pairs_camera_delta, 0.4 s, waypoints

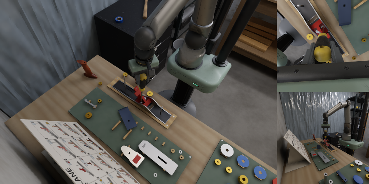R 18 -51 789, -3 57 82, -94 27 -22, 31. Base. Camera 1639, 3 -57 -82

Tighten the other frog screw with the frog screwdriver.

position x=+2 y=+1 z=+1 rotation rx=-1.2 ry=+26.0 rz=+37.3 grip=-9 | base forward=+0 left=+0 turn_left=+0.0
